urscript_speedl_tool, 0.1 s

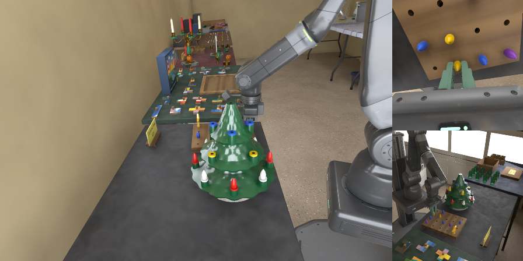R 164 439 722, 0 100 0, 19 0 98, 13. Base. Camera 478, -5 50 86, 100 9 0

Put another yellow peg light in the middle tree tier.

speedl(in_tool([0.002, -0.005, -0.131, 0.00, 0.00, 0.00]), a=5)
rq_move(255)
set_base([0.000, 0.000, 0.00])
